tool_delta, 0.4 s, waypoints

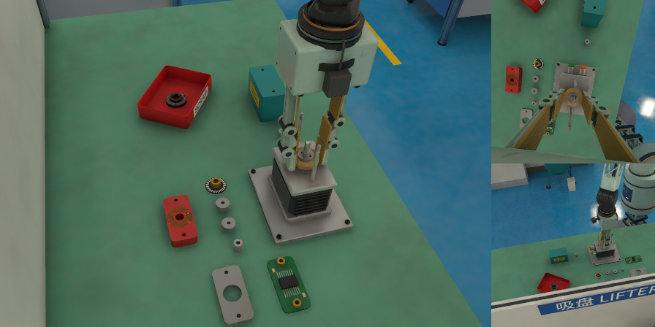R 126 599 594, 0 100 0, 96 0 28, 46. Base. Camera 732, 3 73 68, 100 -3 0

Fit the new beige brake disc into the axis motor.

R501498500500500493495 B500500500
